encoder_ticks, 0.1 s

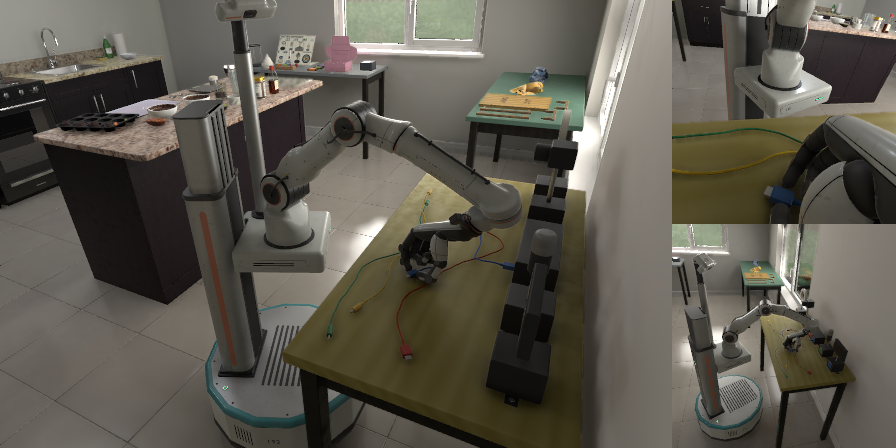R joints 30 42 73 -57 139 160, 442 -296 -2, -35 -25 -90, -57 82 0, 10, tips 24 44 155, 25 89 157, 9 62 105, -14 57 94, -30 56 84. Torso joints 396. Base. Camera 325 -1231 681, -7 87 -49, 100 6 -4
2395,2522,2881,1398,3634,3868,10,24,44,155,25,89,157,9,62,105,-14,57,94,-30,56,84,396,0,0,2048

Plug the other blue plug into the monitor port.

2395,2523,2881,1399,3634,3868,6,24,46,154,25,85,157,9,62,105,-14,57,94,-30,56,85,396,0,0,2048
